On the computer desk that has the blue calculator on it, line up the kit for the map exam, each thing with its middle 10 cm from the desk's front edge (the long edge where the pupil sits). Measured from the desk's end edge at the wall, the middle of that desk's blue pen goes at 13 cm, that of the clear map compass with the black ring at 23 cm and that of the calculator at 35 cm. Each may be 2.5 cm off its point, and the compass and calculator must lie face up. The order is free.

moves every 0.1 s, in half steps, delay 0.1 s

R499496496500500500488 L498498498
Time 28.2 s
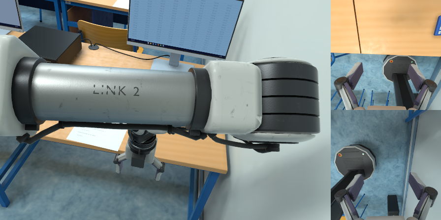C540 R503650355500600500599500487096e539543309 L338650444500600500599500487096e333524412

R509498504502502498500 L495486493
R527502518507508495500 L491464486
R551506536512514491500 L483436476
R572508551517518487500 L477414464
R584506562522518484500 L474398459
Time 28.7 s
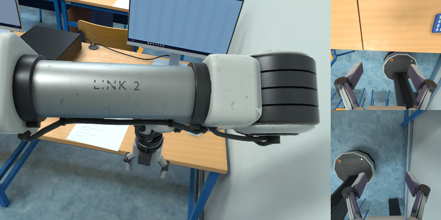C540 R512652362505600507598496479084e538540313 L335640440500600501599500487096e331513409

R589504567524518485500 L473392457
R591498570525516487500 L473390457
R590492572527514488500 L473394457
R586486573527512490500 L476408462
R585480577527510490500 L478424468
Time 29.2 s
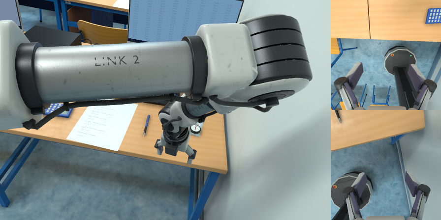C540 R535652380517595525593492465084e536535324 L330614430500600501599500487096e322489395

R581476578525508491500 L484452478
R580472582524504493500
R574468582523502497500
R570462588523498497500 L498500500
R562456588521496499500
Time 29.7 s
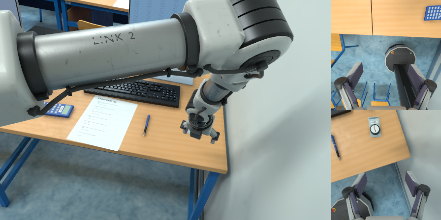C540 R556646403522587543592496461084e532532336 L328608428500600500599500487096e320484391

R554450588518494502500
R545444592514492503500
R536442594509490504500
R523440597501488506500
R513440597492488508500
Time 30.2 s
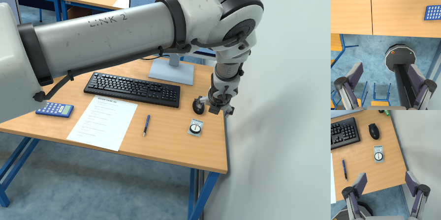C540 R565635424515585551595503468084e525531352 L328608427500600500599500487096e320484391

R495440595484490507500
R484442589476494505500
R477448573475498501500
R476460552478502499500
R482476527486504497500
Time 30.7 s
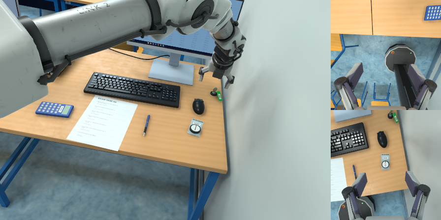C540 R563623444509593535596501472084e512536370 L328608428500600500599500487096e320484391

R490486510
hold
hold
R497496495500500500500
hold
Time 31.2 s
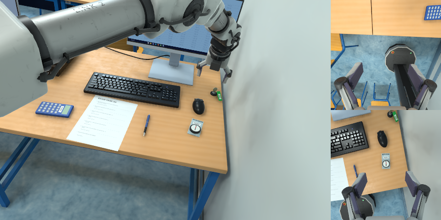C540 R562622446510594533596500470084e510536372 L328608427500600500599500487096e320484391

hold
hold
hold
L497498497
R495494493 L495498495
hold
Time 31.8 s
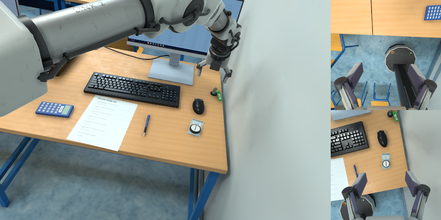C540 R562622445510594533596500470084e510536372 L328608427500600500599500487096e320483391

L495498497
hold
hold
hold
R497500495 L498502498
R497506495e497520503 L497510497e503514505
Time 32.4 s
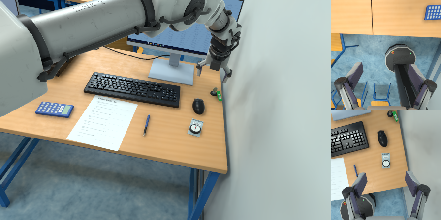C540 R562622445510594533596500470084e511536372 L328608427500600500599500487096e319483391

R497516495e497530503 L497520497e503526505
R497528497e497542503 L497530497e502536502
R497536497e497550505 L498538500e503544503
R497546497e497558505 L498548500e503552507
R497554497e496564507 L497556497e504558511
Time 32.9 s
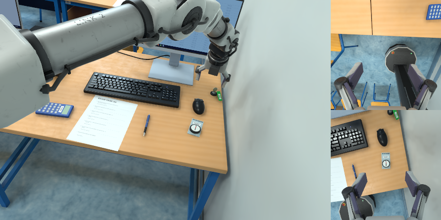C540 R562629445510594533596500470084e511544372 L328615427500600500599500487096e320492391

R497550497e497562505 L497552497e502556509
R497546497e497560505 L497550497e503554507
R497540497e497554503 L497544497e503550505
R497538495e497554503 L497542495e503548505
R497540497e497554503 L497542497e503548505
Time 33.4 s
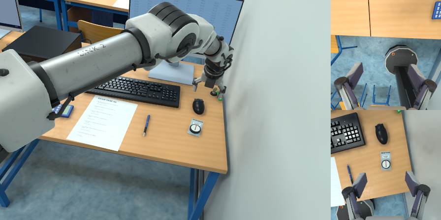C540 R562642445510594533596500470084e510556372 L328628427500600500599500487096e320504392

R497540497e497554503 L498542498e503548503
R497542497e497556503 L498546500e503550505
R497540497e497554503 L498542500e502548502
R497542497e497556503 L497544497e501550504
R497540497e497554503 L497542497e502548502
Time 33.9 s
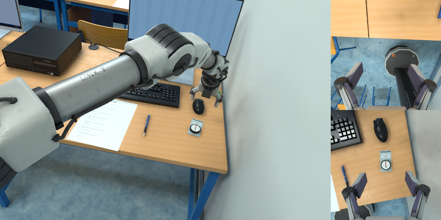C540 R561653445510594533596500470084e510567372 L328639427500600500599500487096e320515392

R497540495e497556503 L497546497e501550504
R497542497e497556503 L497546497e501552504
R497544497e497556503 L497546497e501550504
R497542497e497556503 L498544498e503548503
R497542495e497556503 L498546500e503550505
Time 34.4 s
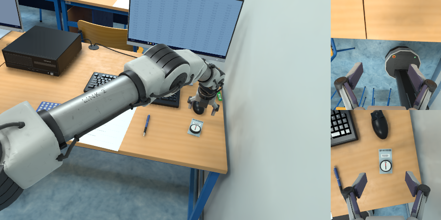C540 R561664445510594533596500470084e510579372 L328650427500600500599500487096e319526392

R497540497e497554503 L498542498e503550503
R497542497e497556503 L497544497e502548502
R497544497e497558503 L497546497e501550504
R497542497e497556503 L496544499e501550504
R498536498e497552503 L498540500e502546500
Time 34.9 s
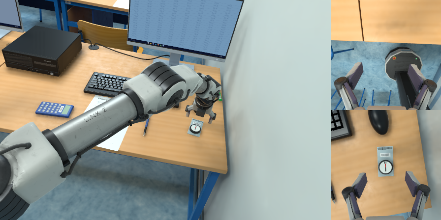C540 R561675445510594533596500470084e510590372 L328661427500600500599500487096e319538392

R498528498e498546502 L498532498e501542496
R497520495e500536502 L498522498e503532497
R497510495 L498512498
hold
R497498497
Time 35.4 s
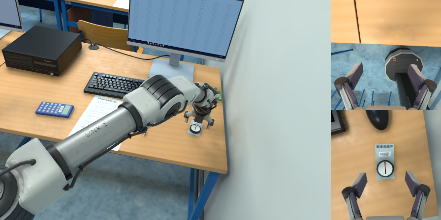C540 R562681445510594533596500470084e511595372 L328667427500600500599500487096e320543391

hold
hold
R497500497
R498510502
R498522508
R500532510
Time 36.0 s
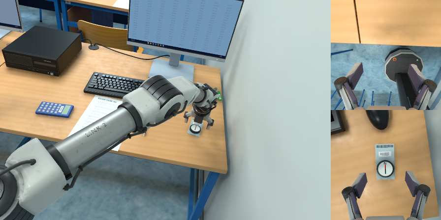C540 R561683445510594532596500470084e510599373 L328668427500600500599500487096e320543391

R500532510
R500526508
R499518506
hold
R498502498
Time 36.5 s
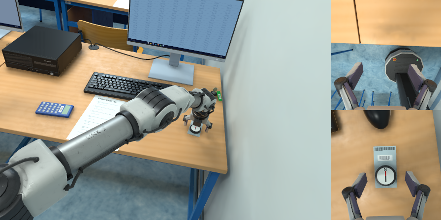C540 R562690448510594532596500470084e508609375 L328668427500600500599500487096e320543391

hold
R497498495500500500460
R497496495500500500460
R497496495500500500460
R497496497502500500460
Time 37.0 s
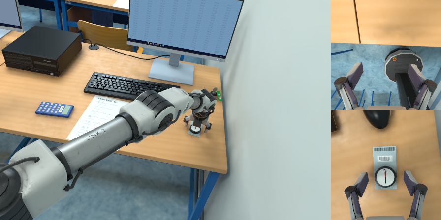C540 R562690448510594532596500471057e508610375 L328668427500600500599500487096e320543391

R495498497500500500490
R497498497500500498490
R497494495500500498490
R497482495
R495468495
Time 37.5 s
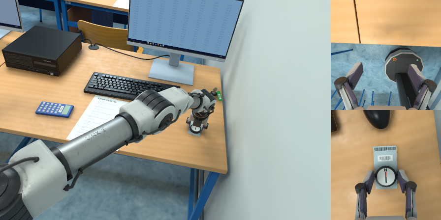C540 R562689448510594533596500471054e508608375 L328668427500600500599500487096e320543391

R490450491 L497498497
R485440486
R481446483
R480462481
R485480486
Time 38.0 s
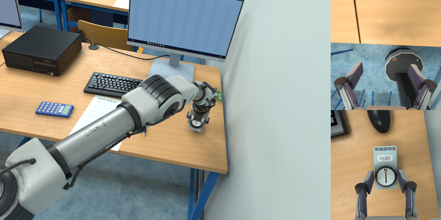C540 R560679446511594533596500471054e510592372 L327668427500600500599500487096e319543391

R492490492
hold
hold
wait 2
R496496499
hold
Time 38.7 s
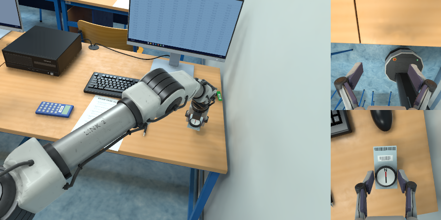C540 R559678445510594533596500471054e510590371 L328668427500600500599500487096e319543391

hold
hold
R483496484500498500500
R466496468500496500500
R446494451500492500500
R430496439500486502500
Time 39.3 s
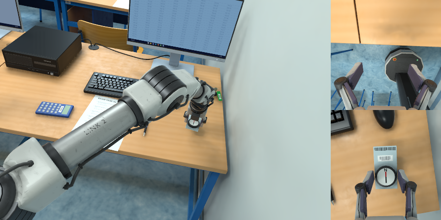C540 R553678441510594533596499473054e512582367 L328668427500600500599500487096e319543391

R421500431500484502500
R419510430498482502500
R431528441498484502500
R450544456498488502500 L498500500
R473546475
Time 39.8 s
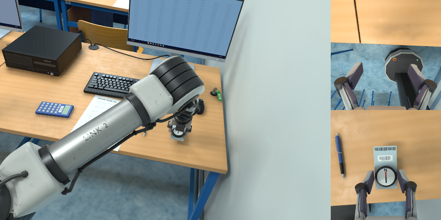C540 R537683427505594534599500486054e517574357 L327668427500600500599500487096e319543391

R489540487
R495528495
R497518495500498498520
hold
R498502498500500500500
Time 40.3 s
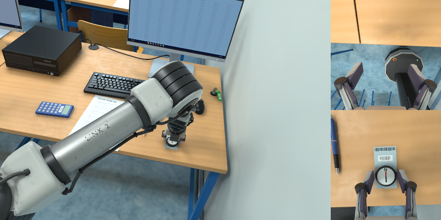C540 R535690426505594534599500487074e516578359 L328668427500600500599500487096e320543391

hold
R497496497
hold
hold
hold
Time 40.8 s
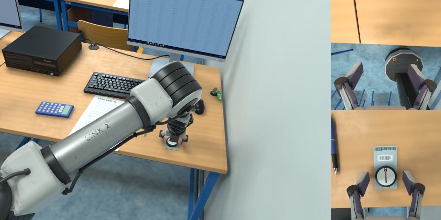C540 R535690426504594534599500487074e516578359 L328668427500600500599500487096e319543391

R498478491
R493458486500500500468
R480436489492500500500
R462432504484500500500
R443444532477500503500
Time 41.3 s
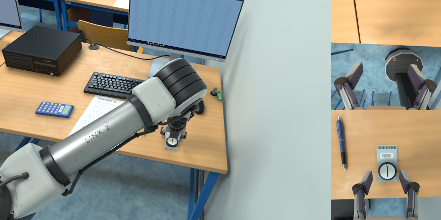C540 R532680425504595530599500487042e515571356 L328667427500600500599500487096e319543391

R430468556472500504500
R422488571472498504500
R422496575472498504500
R424504571474498504500
R430512566479500503500
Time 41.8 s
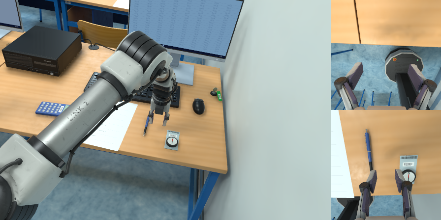C540 R515677441501600506599500487042e493573379 L328668427500600500599500487096e320543391

R446526547487500503500
R467532527
R485524511
R496508501500500500500
hold
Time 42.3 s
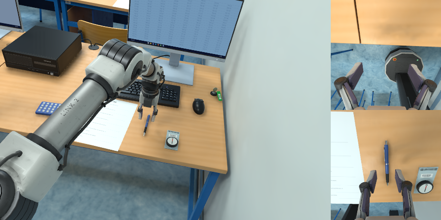C540 R507682449500600500599500487042e485583387 L327668427500600500599500487096e319543391

hold
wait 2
R500498498
R502498498
hold
hold
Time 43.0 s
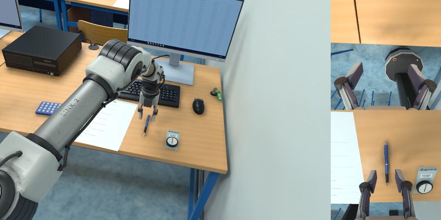C540 R508682449500600500599500487042e485583387 L327668427500600500599500487096e320543391

hold
R499512496
R501524496
R501532496
R498530498
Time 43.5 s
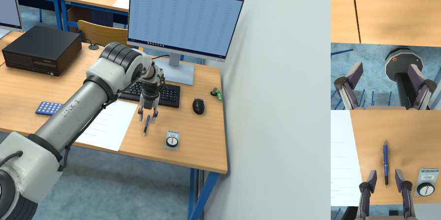C540 R508686449500600499599500487042e485586388 L327668427500600500599500487096e319543391

R498526498
R498520498
hold
hold
hold
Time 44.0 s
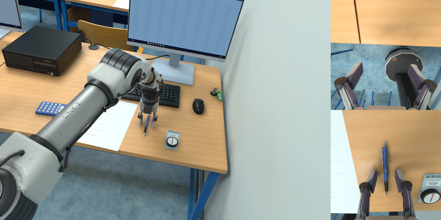C540 R508691449500600500599500487042e485589389 L327668427500600500599500487096e319543391

R498498498502500500460
R498498498502500500460
R498498498500500500464
hold
hold
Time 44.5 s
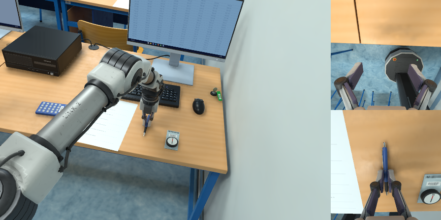C540 R508691449500600500599500487008e485589389 L327668427500600500599500487096e319543391

hold
R498490498
R498476498
R501458494
R508444492
R514444491
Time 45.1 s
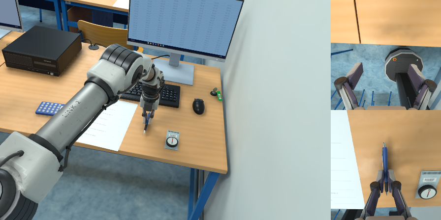C540 R509684448500600500599500487008e486584387 L327668427500600500599500487096e319543391

R521456488
R519474490
R510488494
hold
hold
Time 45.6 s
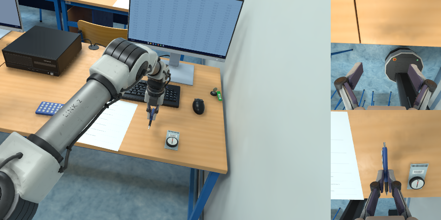C540 R512678447500600500599500487008e488580385 L328668427500600500599500487096e319543391

hold
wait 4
R516498491
R537498482
R564498469
R582498463
